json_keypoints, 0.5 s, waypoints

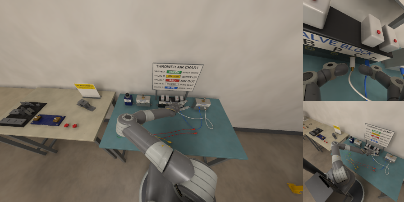R 704 -23 68, 71 -32 -63, 1 -88 47, 21, tips 0 -23 158, 30 125 157, 0 21 160, -30 125 156. Base. Head 6 49. Camera 18 165 916, 66 7 -75, 10 -99 0
{"arm": {"points": [619.5, 15.4, 143.6, 703.8, -5.3, 58.4, 704.4, -41.3, 77.3], "thumb": [0.0, -23.2, 157.8], "index": [30.3, 124.6, 156.7], "middle": [0.0, 20.8, 160.4], "ring": [-30.3, 125.0, 156.3]}, "base": [0.0, 0.0, 0.000], "head": [0.102, 0.851]}

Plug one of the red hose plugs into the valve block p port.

{"arm": {"points": [523.0, 4.4, 200.0, 589.6, -48.0, 112.5, 568.7, -81.0, 126.3], "thumb": [0.0, -23.3, 157.9], "index": [30.3, 124.8, 156.2], "middle": [0.0, 21.0, 160.3], "ring": [-30.3, 124.9, 156.4]}, "base": [0.2, 0.0, 0.000], "head": [0.100, 0.851]}
